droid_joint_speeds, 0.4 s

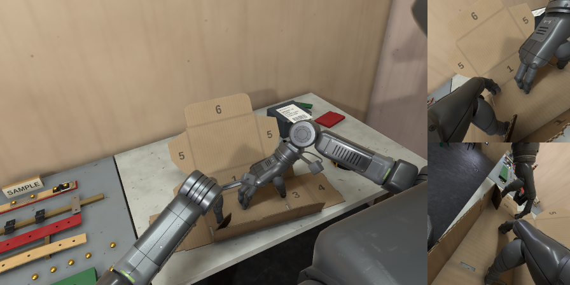R joints 38 20 -36 83 65 -75 -49, 487 -61 14, 3 5 -100, 18 98 5, 96, tips 12 -12 121, 24 105 124, 7 104 125, -10 40 66, -21 39 60. L joints 46 34 -62 105 28 -65 53, 494 74 41, 3 -15 -99, -97 21 -6, 71, tips 14 -4 124, 23 -91 125, 6 -91 125, -10 -40 66, -21 -39 60. Torso joints 310. Base. Camera -41 252 658, 77 -27 -58, -40 -91 -10

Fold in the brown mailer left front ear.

[0.00, 0.00, 0.00, 0.00, 0.00, 0.00, 0.00, 0.00, 0.005, -0.001, 0.001, 0.000, 0.000, 0.000, -0.001, 0.007, 0.001, 0.000, 0.000, 0.000, 0.000, 0.000, 0.000, -0.01, -0.04, -0.03, 0.02, -0.03, -0.07, 0.06, 0.25, 0.000, 0.000, 0.000, 0.000, 0.000, 0.000, 0.000, 0.000, 0.000, 0.000, 0.000, 0.000, 0.000, 0.000, 0.000, -0.001, 0.000, 0.000, 0.000]
